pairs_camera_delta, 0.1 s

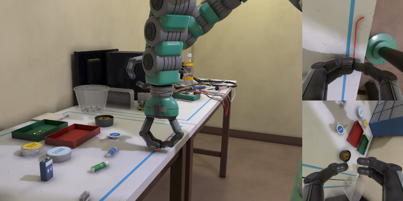R -60 -66 1000, -72 69 -9, -62 -69 -37, 18, tips 0 -18 130, 12 17 131, -12 17 131. L 27 131 811, -1 98 22, 95 8 -31, 0, tips 0 10 129, 12 -6 130, -12 -7 130. Camera 312, 1 -98 -22

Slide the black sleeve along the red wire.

R: position x=+0 y=+0 z=+0 thumb thumb_x=+0 thumb_y=+1 thumb_z=-1 index index_x=+0 index_y=+0 index_z=+0 middle middle_x=+0 middle_y=+0 middle_z=+0 | L: position x=-7 y=-25 z=-2 rotation rx=+0.0 ry=-2.0 rz=-2.5 grip=+1 thumb thumb_x=+0 thumb_y=-4 thumb_z=-2 index index_x=+0 index_y=+3 index_z=-1 middle middle_x=+0 middle_y=+2 middle_z=-1
